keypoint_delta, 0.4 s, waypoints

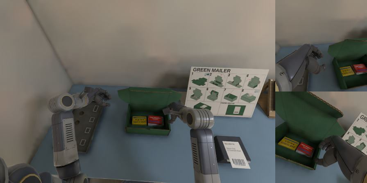R 165 581 330, -21 98 3, 11 -1 99, 41, tips 15 18 125, 21 74 126, 4 73 125, -12 74 121, -28 76 109. L -154 530 392, 60 80 6, 10 -1 -99, 28, tips 15 -27 124, 21 -69 125, 4 -71 125, -12 -70 122, -27 -72 109. Base. Camera 1503, 0 76 66, 100 0 0

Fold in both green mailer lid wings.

R587486501440478523445479501t500509499i500494499m500497500r500496500l500496500 L525501549512491521509490503t500497500i500505500m500507500r500505500l500505500 B500500500
